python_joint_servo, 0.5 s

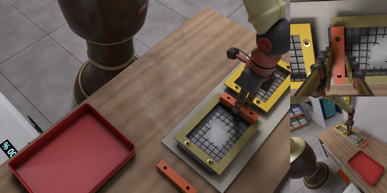R joints 21 49 21 61 0 49 -9, 721 -266 860, 0 -1 -100, -20 -98 1, 23. Torso joints 260. Base. Camera 720 -803 1580, -30 47 -83, 85 53 0
arm.servo_j([0.367, 0.850, 0.360, 1.067, -0.007, 0.858, -0.166])
arm.gripper.move(0.023)
torso.move(0.260)
base.move(0.000, 0.000, 0.000)

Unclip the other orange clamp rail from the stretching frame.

arm.servo_j([0.366, 0.834, 0.358, 1.075, -0.005, 0.867, -0.167])
arm.gripper.move(0.000)
